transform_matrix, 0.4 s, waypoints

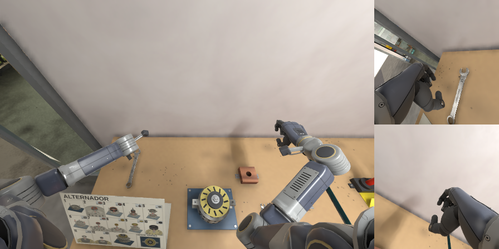R 494 -390 306, 40 0 -91, 91 -1 40, 17, tips 17 24 107, 17 69 108, 6 43 74, -10 40 66, -21 39 60. L 486 319 149, -6 7 -100, -66 -76 -1, 19, tips 17 -23 106, 17 -70 108, 6 -44 74, -10 -41 66, -22 -39 60. Base. Head 0 50. Camera 111 1 838, 64 0 -77, 0 -100 0
right matrix: 0.004 0.914 0.405 0.494 1.000 -0.007 0.004 -0.390 0.007 0.405 -0.914 0.306; gripper: 0.017; thumb: 0.017 0.024 0.107; index: 0.017 0.069 0.108; middle: 0.006 0.043 0.074; ring: -0.010 0.040 0.066; little: -0.021 0.039 0.060
left matrix: 0.753 -0.655 -0.064 0.486 -0.651 -0.755 0.073 0.319 -0.096 -0.014 -0.995 0.149; gripper: 0.019; thumb: 0.017 -0.023 0.106; index: 0.017 -0.070 0.108; middle: 0.006 -0.044 0.074; ring: -0.010 -0.041 0.066; little: -0.022 -0.039 0.060
base: 0.000 0.000 0.000
head: 0.001 0.872

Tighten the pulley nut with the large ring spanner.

right matrix: 0.004 0.914 0.405 0.494 1.000 -0.006 0.004 -0.390 0.006 0.405 -0.914 0.306; index: 0.018 0.069 0.108
left matrix: 0.961 -0.274 -0.026 0.486 -0.273 -0.961 0.034 0.319 -0.034 -0.025 -0.999 0.079; index: 0.017 -0.071 0.107; ring: -0.010 -0.041 0.065; little: -0.021 -0.039 0.060
